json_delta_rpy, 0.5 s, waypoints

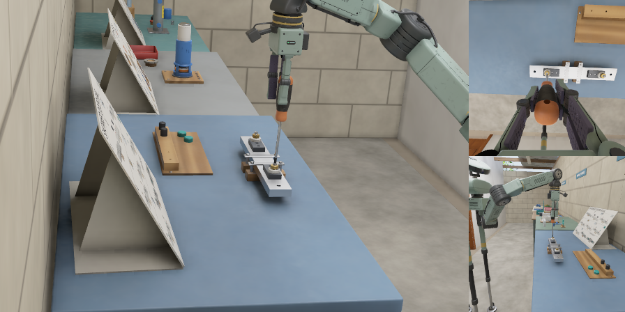R 708 -137 233, 1 0 -100, 4 -100 0, 30. Base. Camera 1107 1438 681, -18 -92 -35, -98 17 7

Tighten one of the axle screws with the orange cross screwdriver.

{"arm": {"position": {"x": -0.6, "y": -2.5, "z": -3.1}, "rotation": {"roll": 0.1, "pitch": 0.2, "yaw": -66.2}, "grip": 0.00}, "base": {"forward": 0.2, "left": -0.2, "turn_left": 0.0}}
